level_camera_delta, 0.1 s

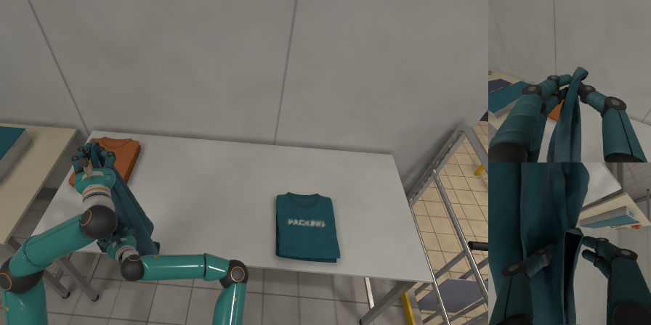R -412 989 548, -55 43 72, -79 1 -61, 38, tips 0 -28 145, 12 27 147, -12 27 146. L -375 613 577, -37 3 93, 93 0 37, 0, tips 0 13 145, 12 -5 146, -12 -3 148. Base. Camera 1332, 3 74 67, 100 -4 0

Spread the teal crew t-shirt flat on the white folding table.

R494503507500500500501t500500500i500500500m500500500 L500500500t500470483i500523486m500525485 B500500500
